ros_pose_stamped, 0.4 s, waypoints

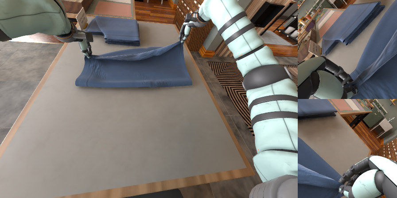R 755 -354 79, -1 0 -100, 99 -13 -1, 0, tips 13 37 102, 20 47 105, 3 48 105. L 721 92 44, 0 0 -100, -99 13 0, 0, tips 16 -35 103, 17 -50 106, 4 -46 105. Base. Head -16 33. Camera 298 -26 326, 49 -23 -84, -25 -96 12
right_pose: {position: {x: 0.7549, y: -0.3542, z: 0.0794}, orientation: {x: -0.751, y: -0.660, z: 0.001, w: 0.004}}
right_gripper: {position: 0.0000}
right_thumb: {thumb_x: 0.0127, thumb_y: 0.0374, thumb_z: 0.1020}
right_index: {index_x: 0.0198, index_y: 0.0469, index_z: 0.1050}
right_middle: {middle_x: 0.0032, middle_y: 0.0479, middle_z: 0.1050}
left_pose: {position: {x: 0.7208, y: 0.0920, z: 0.0444}, orientation: {x: -0.660, y: 0.751, z: 0.002, w: 0.000}}
left_gripper: {position: 0.0000}
left_thumb: {thumb_x: 0.0160, thumb_y: -0.0354, thumb_z: 0.1026}
left_index: {index_x: 0.0171, index_y: -0.0496, index_z: 0.1057}
left_middle: {middle_x: 0.0045, middle_y: -0.0461, middle_z: 0.1046}
base: {forward: 0.0000, left: 0.0000, turn_left: 0.000}
head: {pan: -0.284, tilt: 0.577}

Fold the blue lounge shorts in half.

right_pose: {position: {x: 0.7729, y: -0.3571, z: 0.0454}, orientation: {x: -0.759, y: -0.651, z: 0.002, w: -0.002}}
right_thumb: {thumb_x: 0.0168, thumb_y: 0.0597, thumb_z: 0.0897}
right_index: {index_x: 0.0160, index_y: 0.0285, index_z: 0.0957}
right_middle: {middle_x: 0.0035, middle_y: 0.0385, middle_z: 0.1002}
left_pose: {position: {x: 0.7262, y: 0.0909, z: 0.0322}, orientation: {x: -0.652, y: 0.758, z: 0.000, w: 0.002}}
left_thumb: {thumb_x: 0.0163, thumb_y: -0.0587, thumb_z: 0.0902}
left_index: {index_x: 0.0165, index_y: -0.0285, index_z: 0.0953}
left_middle: {middle_x: 0.0043, middle_y: -0.0377, middle_z: 0.1003}
base: {forward: 0.0001, left: -0.0001, turn_left: 0.000}
